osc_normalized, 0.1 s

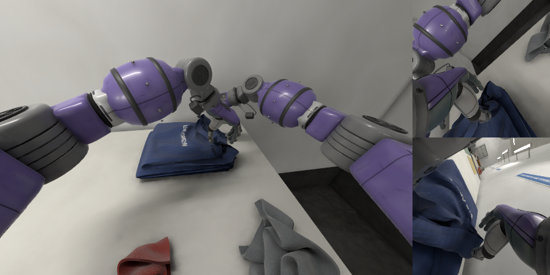R 749 -99 916, 58 19 -79, 3 97 26, 53, tips 15 13 125, 21 81 126, 4 81 125, -13 82 122. L 572 -119 914, 17 9 -98, -2 100 9, 54, tips 15 -13 124, 21 -81 125, 4 -81 125, -13 -82 122. Base. Head -9 34. Camera 212 -13 1175, 82 -12 -56, -15 -99 0

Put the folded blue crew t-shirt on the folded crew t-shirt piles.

[-0.003, 0.000, 0.038, -0.025, 0.002, -0.015, -0.23, 0.000, -0.016, 0.000, 0.000, 0.017, 0.000, 0.000, 0.018, 0.000, 0.000, 0.018, 0.000, -0.004, 0.006, 0.039, -0.050, -0.006, -0.019, -0.25, -0.006, 0.012, 0.000, 0.000, -0.016, 0.000, 0.000, -0.011, 0.000, 0.000, -0.012, 0.000, 0.000, 0.000, 0.000, 0.000, 0.000]
